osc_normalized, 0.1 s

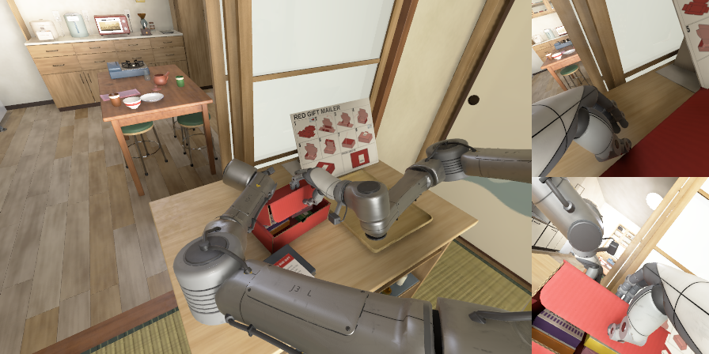R 631 44 157, 55 4 -84, 83 6 55, 40, tips 14 23 134, 26 79 135, 7 79 135, -11 44 71. L 788 112 64, -6 -33 -94, -98 20 -1, 17, tips 16 -35 134, 26 -69 136, 7 -68 135, -11 -43 71. Base. Camera 195 460 667, 67 -44 -60, -54 -84 1

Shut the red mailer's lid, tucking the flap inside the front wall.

[0.002, 0.002, -0.003, 0.000, 0.000, 0.000, 0.25, 0.000, 0.000, 0.000, 0.000, 0.000, 0.000, 0.000, 0.000, 0.000, 0.000, 0.000, 0.000, 0.000, 0.000, 0.000, 0.000, 0.000, 0.000, 0.59, -0.001, 0.007, 0.000, 0.000, 0.000, 0.000, 0.000, 0.000, 0.000, 0.000, 0.000, 0.000, 0.000, 0.000, 0.000]
